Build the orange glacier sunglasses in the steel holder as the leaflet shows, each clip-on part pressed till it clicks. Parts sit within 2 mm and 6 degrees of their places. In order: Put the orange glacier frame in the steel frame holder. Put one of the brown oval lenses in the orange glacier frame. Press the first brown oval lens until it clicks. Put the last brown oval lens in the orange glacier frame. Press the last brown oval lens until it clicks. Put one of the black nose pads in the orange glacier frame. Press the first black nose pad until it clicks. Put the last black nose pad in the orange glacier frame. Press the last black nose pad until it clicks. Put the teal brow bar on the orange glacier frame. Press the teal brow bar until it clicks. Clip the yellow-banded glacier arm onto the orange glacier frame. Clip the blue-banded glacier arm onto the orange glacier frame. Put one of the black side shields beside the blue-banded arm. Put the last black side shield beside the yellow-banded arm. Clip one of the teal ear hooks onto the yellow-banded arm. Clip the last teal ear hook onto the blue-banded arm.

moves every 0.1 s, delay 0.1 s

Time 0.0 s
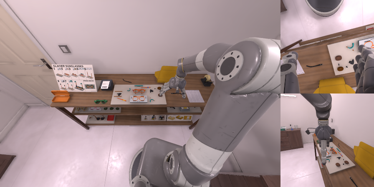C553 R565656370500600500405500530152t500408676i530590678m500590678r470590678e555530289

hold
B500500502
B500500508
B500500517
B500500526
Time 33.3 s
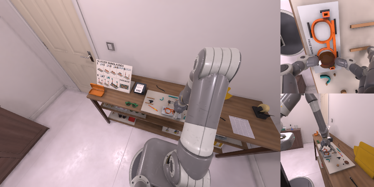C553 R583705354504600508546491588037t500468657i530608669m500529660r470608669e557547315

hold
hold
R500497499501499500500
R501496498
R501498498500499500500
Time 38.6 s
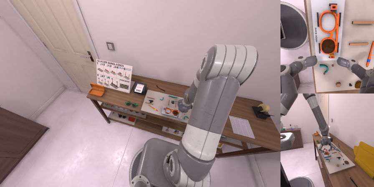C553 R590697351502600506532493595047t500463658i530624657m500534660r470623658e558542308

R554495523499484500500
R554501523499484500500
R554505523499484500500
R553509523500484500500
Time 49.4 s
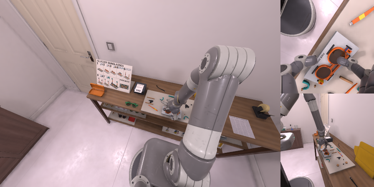C553 R568704351498600507474493596047t500464659i530625657m500534662r470625657e560544311

Rt500500499
R500501500
R500504500502500500500
R500508500503500501500
R501510499502500501500
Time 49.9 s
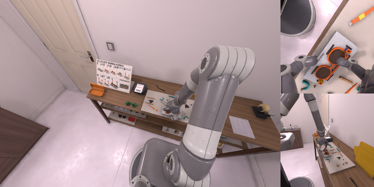C553 R568705351498600508474492596046t500464658i530625657m500534660r470625657e560544311

R501510500
R500511500
R500513499
R500513499m500501504
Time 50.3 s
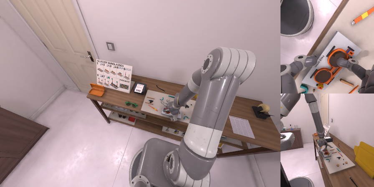C553 R568708352497599511474489596047t500463658i530625657m500533657r470625657e564546313

hold
R500510498m500502507
R500509498t500502500m500502508
R500501498m500502509
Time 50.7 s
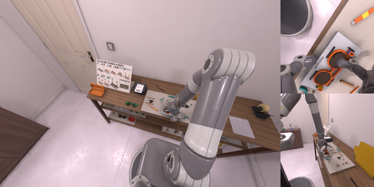C553 R568709352497599512474488596048t500462658i530625657m500533655r470625657e565547314

R500493498m500503510
R500489499t500502500
R500489500t500501500m500503505
R500492500m500499498
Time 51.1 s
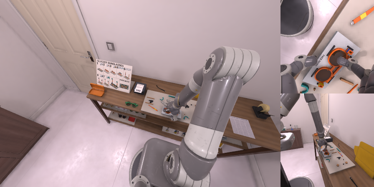C553 R568706351497599511474489596048t500464658i530625657m500536664r470625657e563544311

R500497500t500499500m500498496
Rm500498495
hold
R502499500500499500500t500503500m500497499
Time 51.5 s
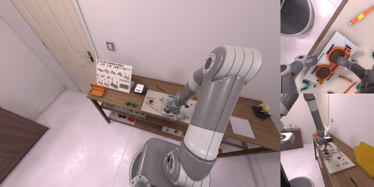C553 R568704351497599510474490596047t500464658i530625657m500534661r470625657e562543309

R512494502500494500500m500495500e504498497
R525490505500489500500m500495500e513497492
R539488507500484500500t500502500m500496500e527499489
R550489508500481500500t500503499m500499499
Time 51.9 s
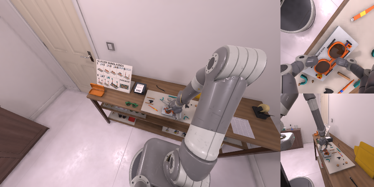C553 R574702352497599510466490593040t500466658i530625657m500530660r470625657e565542308

R556491510500480501500t500505499i500498502m500496499r500496503
R559494511500480501500t500501500i500499500m500499500r500499500
R560496511500480501500t500502499i500499501m500496499r500498502
R560498511500480501500t500501500i500501499m500501500r500503498
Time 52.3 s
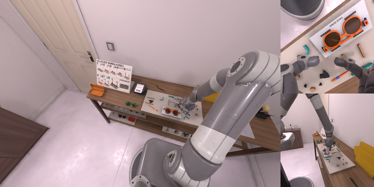C553 R597698357493599508439489578034t500469658i530624658m500527660r470622659e582545303

R560500511501480500500i500504496r500502499
R558502511502480500500i500503497m500502501
R553505510501480501500i500503497
R547508508501482501500
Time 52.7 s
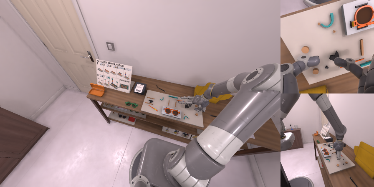C553 R623698361490599506417488555034t500470658i530622659m500527660r470625657e599555300

R534509507502486500500i500504496
R522508504501491500500
R510505502501495500500
hold
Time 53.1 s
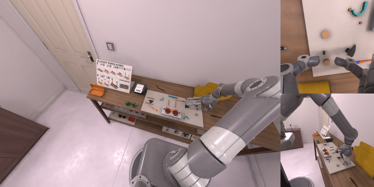C553 R639701364487599504407486535034t500470658i530622659m500528660r470625657e610565300

hold
hold
R499505500t500505500i500503497m500495500
R499511501500499499500
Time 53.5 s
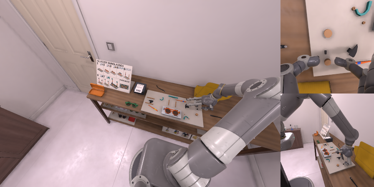C553 R640702364487599505407486533034t500470658i530622659m500528660r470625657e610566300

R498514501m500495500
R498514501500499500500t500503500i500503497m500495500
R499514500t500502500m500495500
R500512500t500503500m500495500
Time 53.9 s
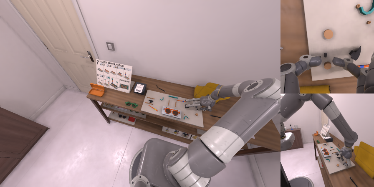C553 R640707365487599505406486532024t500475658i530621660m500522660r470625657e612569302

R500507500t500503500m500495500
R499504500t500504500m500495500
Rt500504500m500495500
Rt500504500m500495500
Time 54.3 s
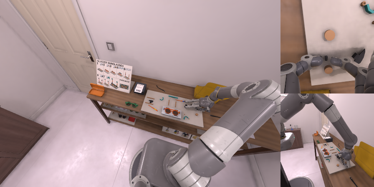C553 R640711365487599505406486532015t500478658i530621661m500516660r470625657e613572303

Rt500504500m500495500
Rt500504500m500495500
Rt500505500m500495500
Rt500505500m500496500
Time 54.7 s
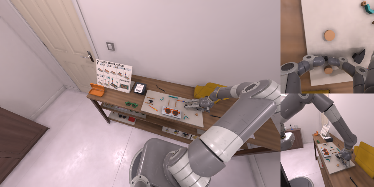C553 R639711365487599505406486532005t500482658i530621661m500510660r470625657e613572303

Rt500505499
Rt500501498m500497498
Rt500502497i500501499m500494496r500497503
Ri500499501r500494505
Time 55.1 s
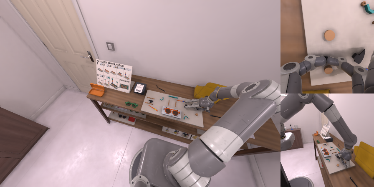C553 R640711365487599505406486532001t500485659i530621661m500509661r470625657e612571303

R500498500t500503498i500497502m500494497r500493506
R500495500t500504498i500497502r500494505
R500490500i500497502r500493505
R500486499t500505498i500492505m500493497r500493505
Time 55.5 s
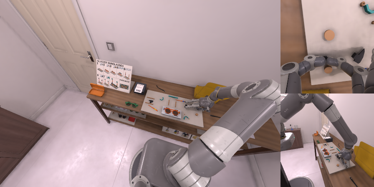C553 R639710365487599505406486532000t500484658i530617664m500508660r470618663e612571302

R500484499t500505497i500492505r500493505e493490499
R500486500t500506497i500492505m500492496r500492505
R500492501i500492505r500492505
Ri500492505r500493504
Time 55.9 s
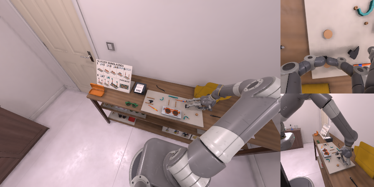C553 R639704364487599505406486532000t500484658i530609669m500507660r470610669e610566301

Ri500492505r500493504
Ri500492504r500494503
R498498500
R492490499i500496502r500496502
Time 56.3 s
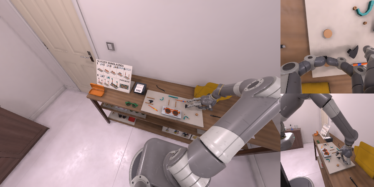C553 R640703365487599505406486532000t500484659i530600674m500507660r470601674e610566301

R483482497i500497501r500496502
R469479495499500499500
R457481494499499499500
R449487493499499499500
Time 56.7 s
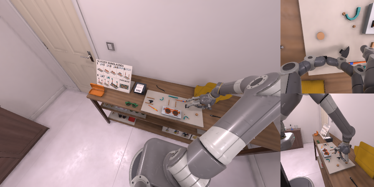C553 R632697363488599505406487532000t500484659i530595676m500507660r470597676e604559300

R445493492499499499500
R444499491
R444503491500499499500
R445507492
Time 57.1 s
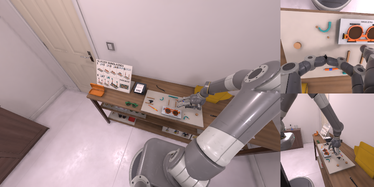C553 R608693360490599504406489531000t500484659i530594676m500507660r470596676e592548299

R446510492499499499500
R452512493
R459513494
R470513495500499500500
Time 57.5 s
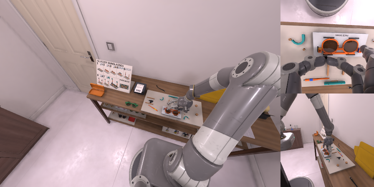C553 R585697356492600503405491530000t500484659i530594676m500507660r470596676e581545302

R481511497
R490506498
hold
hold
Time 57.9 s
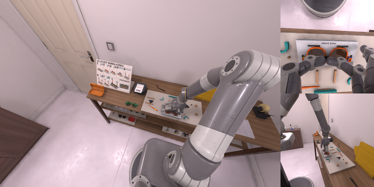C553 R575702355492600503405491529000t500484659i530594676m500507660r470596676e577546306

hold
R500502500
R500503500
R501504500
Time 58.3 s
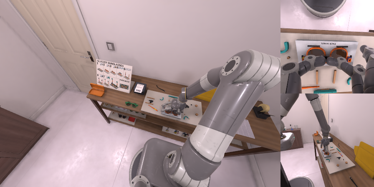C553 R575702355492600503405491529000t500484659i530594676m500507660r470596676e577546306

R501504500
R500504500
R500503500
R500502500
